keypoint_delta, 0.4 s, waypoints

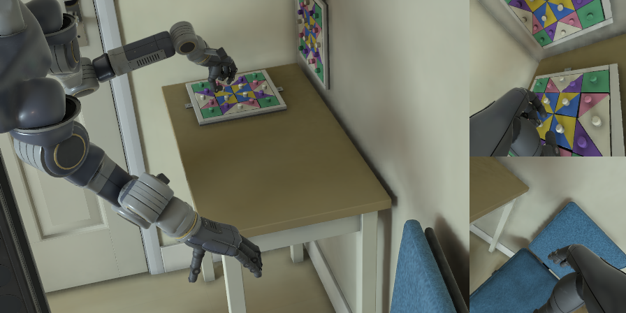R -103 909 1029, 0 100 0, 98 0 21, 96, tips 15 -12 123, 21 106 124, 4 106 125, -13 107 122, -28 104 102. L -116 949 1859, 2 100 3, -61 4 -79, 13, tips 17 -27 106, 17 -67 107, 6 -44 74, -10 -41 65, -22 -40 59. Base. Camera 1001, -5 54 84, 100 9 0

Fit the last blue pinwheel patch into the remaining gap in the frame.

R500500500500500500500500500 L476438510472502480529500519t500524518i498478518m500500500r500501501l500501501 B500500500
